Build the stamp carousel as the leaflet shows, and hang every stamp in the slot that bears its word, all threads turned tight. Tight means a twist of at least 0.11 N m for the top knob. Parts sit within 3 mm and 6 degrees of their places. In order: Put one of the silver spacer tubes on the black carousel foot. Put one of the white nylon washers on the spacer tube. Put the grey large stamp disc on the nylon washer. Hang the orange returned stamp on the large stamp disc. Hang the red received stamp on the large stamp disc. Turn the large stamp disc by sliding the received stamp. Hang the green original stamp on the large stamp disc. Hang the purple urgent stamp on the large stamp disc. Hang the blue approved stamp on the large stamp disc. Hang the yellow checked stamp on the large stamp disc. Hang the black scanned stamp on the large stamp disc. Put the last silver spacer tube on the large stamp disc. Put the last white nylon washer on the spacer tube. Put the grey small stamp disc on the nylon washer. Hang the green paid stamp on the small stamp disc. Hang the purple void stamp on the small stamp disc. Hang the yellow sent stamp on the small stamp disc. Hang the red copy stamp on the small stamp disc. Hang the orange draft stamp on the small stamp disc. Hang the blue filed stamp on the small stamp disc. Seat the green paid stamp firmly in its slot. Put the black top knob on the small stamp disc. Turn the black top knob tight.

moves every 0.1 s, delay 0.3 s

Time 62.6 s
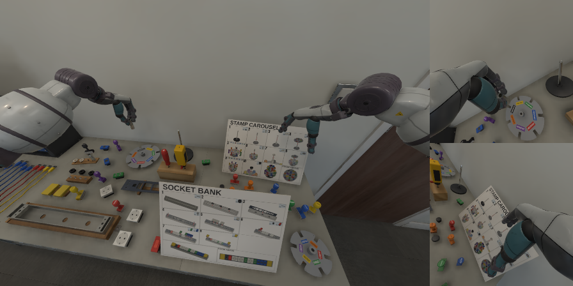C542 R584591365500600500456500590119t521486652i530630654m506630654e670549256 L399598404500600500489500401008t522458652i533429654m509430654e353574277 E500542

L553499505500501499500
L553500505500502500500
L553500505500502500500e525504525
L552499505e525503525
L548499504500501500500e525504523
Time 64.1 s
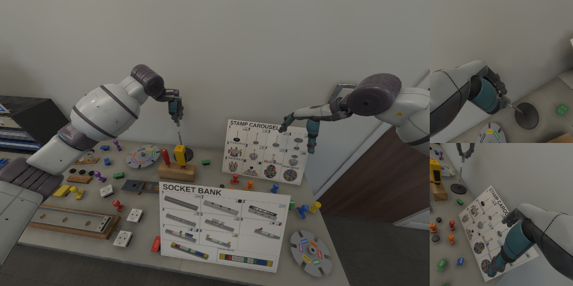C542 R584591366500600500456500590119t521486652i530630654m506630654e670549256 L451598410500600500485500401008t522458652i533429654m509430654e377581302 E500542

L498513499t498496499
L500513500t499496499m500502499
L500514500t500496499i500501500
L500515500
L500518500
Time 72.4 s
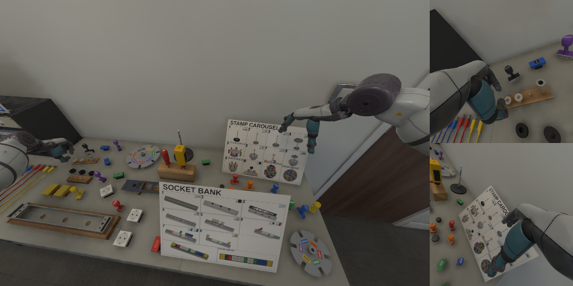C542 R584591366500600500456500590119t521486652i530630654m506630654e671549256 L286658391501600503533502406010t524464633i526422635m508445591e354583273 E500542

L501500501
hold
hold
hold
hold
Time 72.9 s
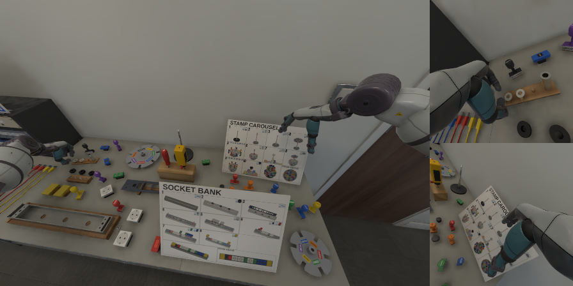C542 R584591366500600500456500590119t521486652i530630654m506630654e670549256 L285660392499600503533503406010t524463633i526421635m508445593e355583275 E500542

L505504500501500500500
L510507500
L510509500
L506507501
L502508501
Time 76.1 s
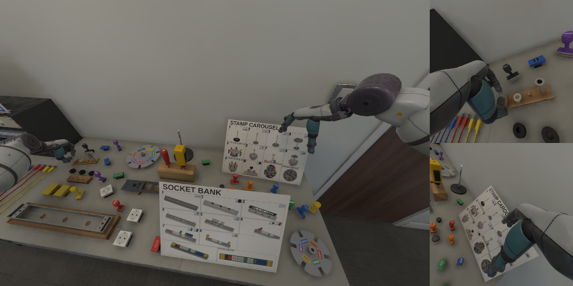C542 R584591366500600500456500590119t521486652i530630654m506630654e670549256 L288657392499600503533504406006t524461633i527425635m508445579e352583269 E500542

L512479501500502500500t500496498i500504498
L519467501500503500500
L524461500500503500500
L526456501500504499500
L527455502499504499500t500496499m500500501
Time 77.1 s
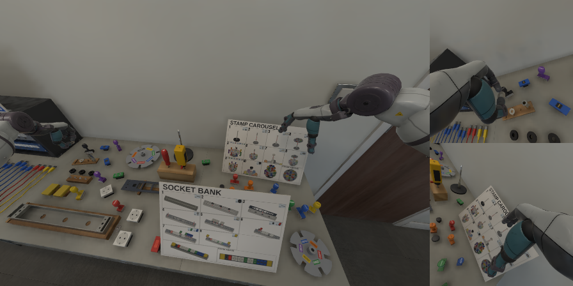C542 R584591366500600500456500590119t521486652i530630654m506630654e670549256 L308625394499600503524503403006t524461633i527425635m508444579e343573257 E500542

L549483505500505499500
L551492505499504499500
L552497505499504499500
L552499505499504499500
L552500505499504500500e505505508
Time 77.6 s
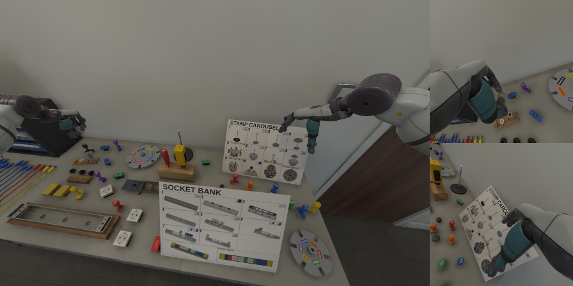C542 R584591366500600500456500590119t521486652i530630654m506630654e670549256 L333612397499600503516503401006t524461633i526425636m508445580e342570256 E500542

L553500505500505500500e505504510
L553500505500505499500
L552500505499504499500
L552500505499504499500
L552500505500504499500
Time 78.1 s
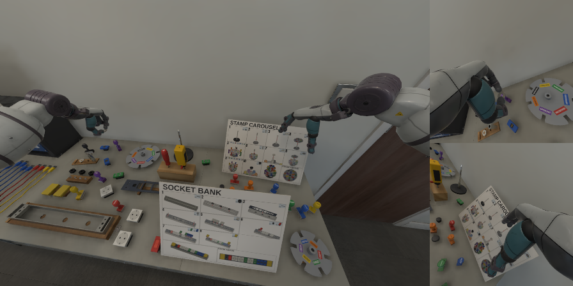C542 R584591365500600500456500590119t521486652i530630654m506630654e670549256 L361612400499600502508502400006t524461633i526425636m508445580e344573261 E500542

L552500505500504500500
L552500504499504500500e513508519
L553500505499504499500
L553500505500505500500
L552500505500505500500
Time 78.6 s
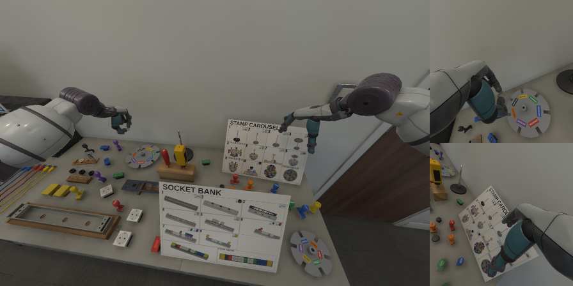C542 R584591365500600500456500590119t521486652i530630654m506630654e670549256 L390612403500600501500501400006t524461633i526425636m508445580e351579270 E500542

L552499505500504500500
L552500505499504499500
L552501504499504500500e521507523
L552500505500504500500e522505523
L550499505500504500500
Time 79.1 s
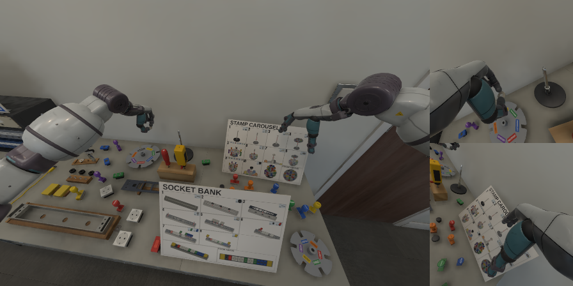C542 R584591365500600500456500590119t521486652i530630654m506630654e670549256 L419612406500600501492501400006t524461633i526425636m508445580e361585283 E500542

L547500504500504500500
L537500503
L526500502500502500500
L513500501
L503500500
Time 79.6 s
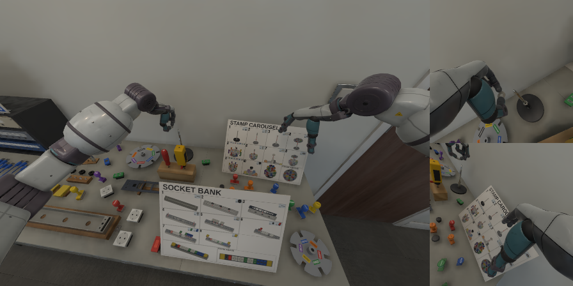C542 R584591366500600500456500590119t521486652i530630654m506630654e670549256 L444612409500600500486500401006t524461633i526425636m508445580e373588294 E500542

hold
hold
hold
L503506500500500499500
L506511501500500498500t500497499m500500501
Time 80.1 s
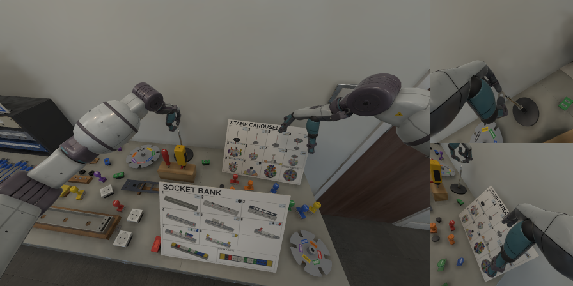C542 R584591366500600500456500590119t521486652i530630654m506630654e671549256 L448612409500600500485500401006t524461633i526424636m508445580e375589296 E500542

L504513501499500497500i500502499m500500502
L501511500499500496500t500498499
L499511500500500495500m500500502
L498511500500500494500m500500502
L498512500499500493500
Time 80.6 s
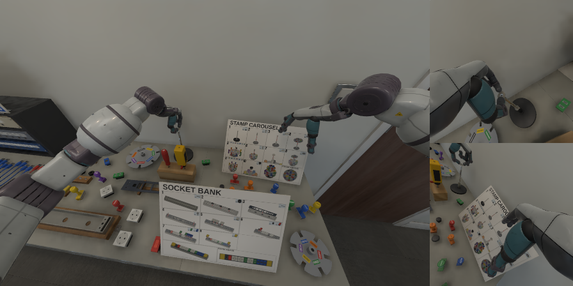C542 R584591366500600500456500590119t521486652i530630654m506630654e670549256 L449617409504600499485500401006t524461633i526424636m508445582e376591295 E500542

L499513500498500491500
L499517500497500488500e495509489
L498521500497500485500m500501501
L497525500498500483500
L496531501498500484500
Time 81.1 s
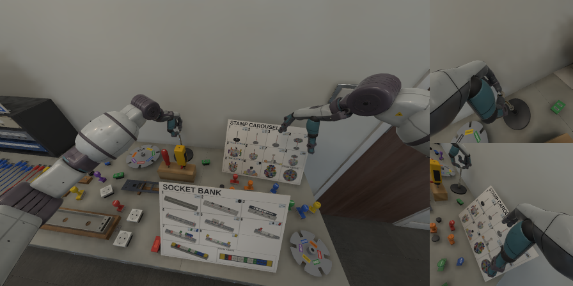C542 R584591366500600500456500590119t521486652i530630654m506630654e670549256 L449624409520598497485500401005t524460633i526425636m508445584e374596290 E500542

L498535501499500490500m500500501
L499536500500500496500t500498499i500502499
L500534500
L500529500
L500522500
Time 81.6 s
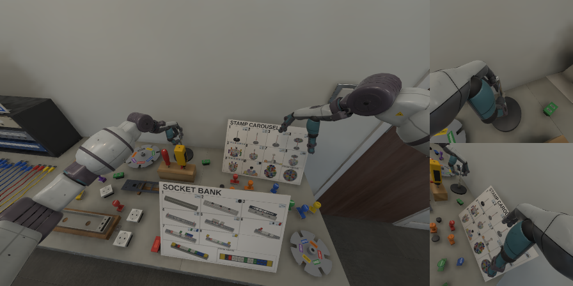C542 R584591365500600500456500590119t521486652i530630654m506630654e671549256 L449641409540591494484500401004t524460633i526425635m508446585e375605284 E500542

L500513500
L500506500
hold
L500502500
hold
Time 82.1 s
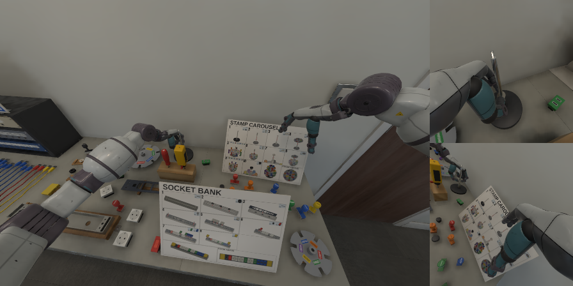C542 R584591366500600500456500590119t521486652i530630654m506630654e670549256 L449651409540591494484501401005t524460633i527425635m508446585e377608282 E500542

hold
L500500500499500500500t500498500i500502500
L500499500t500499500i500501500
L500499501t500501500i500499500
L499498501
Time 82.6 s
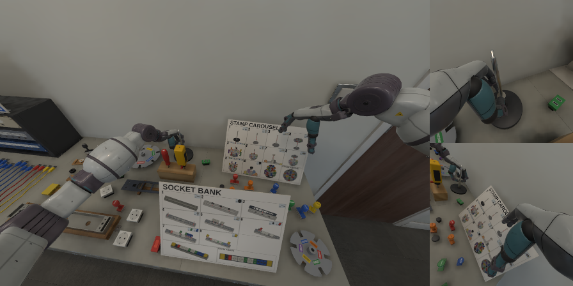C542 R584591366500600500456500590119t521486652i530630654m506630654e670549256 L449651409540591494485500401005t524461633i527425635m508446585e377608282 E500542

L493492501t500502500i500498500
L484485502t500504500i499496500m500500503
L475479504t500503500i499496500m500500505e487485499
L468478505m500500506
L461480503500499503500i500498500
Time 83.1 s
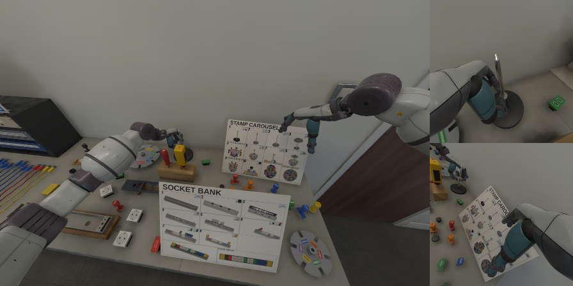C542 R584591365500600500456500590119t521486652i530630654m506630654e670549256 L446647410540591494485500401008t524462633i526423635m508446586e376606282 E500542

L455486500500498506500m500500503
L452489499501497508500
L451492497501496509500
L451494496500496510500
L451494496500497510500
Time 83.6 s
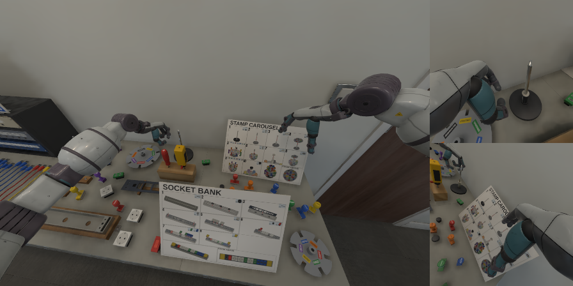C542 R584591366500600500456500590119t521486652i530630654m506630654e670549256 L424638411533594496487500401011t524464633i526419635m508446592e367598279 E500542

L454494497501497510500e483483490
L457495497501497509500
L466496497500498507500
L476498498500498505500
L488499500500499503500
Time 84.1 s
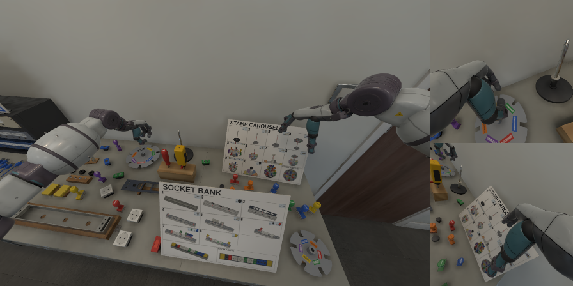C542 R584591366500600500456500590119t521486652i530630654m506630654e670549256 L397635408517599498494499400011t524464633i526419635m508446593e358590273 E500542

hold
hold
hold
hold
Lt500501501i500499502m500500501
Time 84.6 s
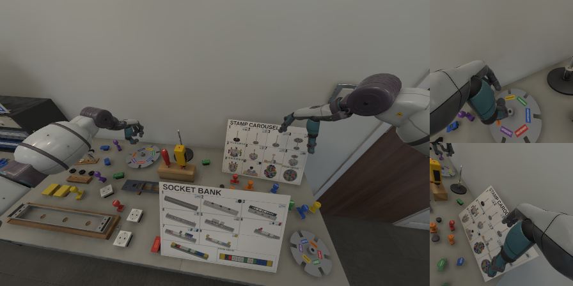C542 R584591366500600500456500590119t521486652i530630654m506630654e670549256 L390634408512599498495499400011t524464633i526419635m508446593e356588272 E500542

Lt501507509i499489512m499498514
L500500500t501521519i501470519m498485539
Lt502539518i503459515m499449556
Lt499537511i507466506m501435547
Lt498527501i507484500m502446522
Lt497512498i505494499m502471503
Lt497506498i502497499m501485499
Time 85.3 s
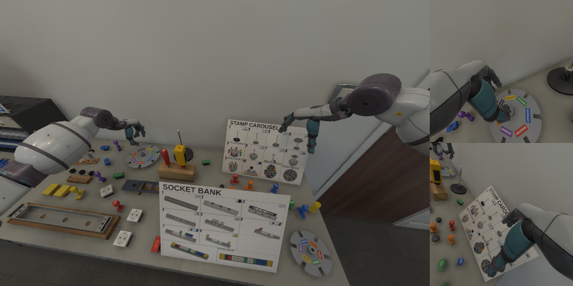C542 R584591366500600500456500590119t521486652i530630654m506630654e670549256 L391634408512599498495499400073t525493653i527382655m506418644e356588272 E500542

Li501497499
L499503499500500501500t499493501i500504500m500505500
L496511497501499502500t500488501i500509501m500512500
L492520495501498504500t500486501i500511501m500512500
L489527493501498506500t500488500i500511500m500510500
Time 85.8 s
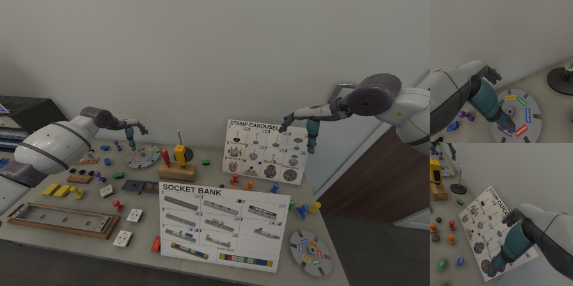C542 R584591366500600500456500590119t521486652i530630654m506630654e670549256 L390634408512599498495499400119t521513652i533370654m509371654e356588272 E500542

L488528493501498507500t500489500i500511500m500509500
L490525493501498506500t500489500i500511500m500511500
L494516496501499504500t500489500i500510500m500511500
L498507498t500488500i500511500m500511500
Lt500489500i500511500m500511500
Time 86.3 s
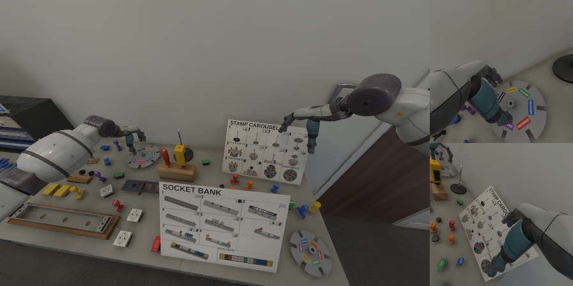C542 R584591366500600500456500590119t521486652i530630654m506630654e671549256 L385647405502600500499500400084t522493653i533388655m509389654e355591267 E500542

Lt500491500i500511500m500511500
Lt500491500i500511500m500511500
Lt500493500i500505500m500505500
Lt500498500i500505500m500504500
Lt500498500i500504500
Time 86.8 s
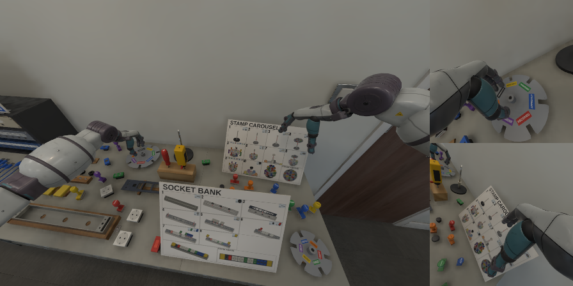C542 R584591366500600500456500590119t521486652i530630654m506630654e670549256 L384649404500600501499501400051t522478653i533405655m509407654e355592267 E500542

Lt500501500i500502500
Lt500498500i500501500m500502500
Li501501500m500501500
Lt500497500i500502500
Lt500499500i500501500
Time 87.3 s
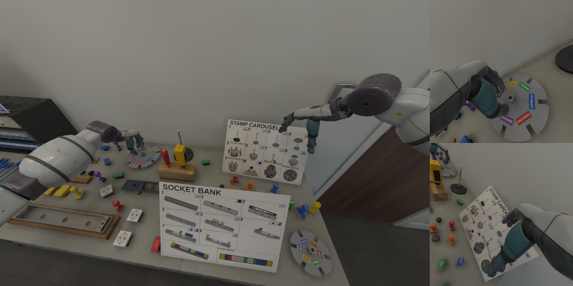C542 R584591366500600500456500590119t521486652i530630654m506630654e670549256 L384649404500600501499501400039t522472653i534412655m509413654e355592267 E500542

L501501500
L506508500
L512515500499500500500
L510520500
L504519500
L501513500e501501500
hold
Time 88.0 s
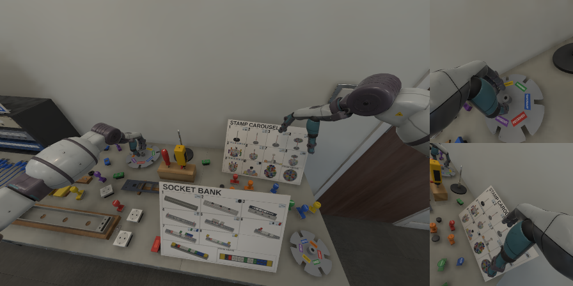C542 R584591366500600500456500590119t521486652i530630654m506630654e670549256 L388655404500600500499500400037t522471653i533413655m509413654e357595268 E500542

hold
L500500499
Lt500499500i500502500m500501500
Lt500495500i500505500m500505500
hold
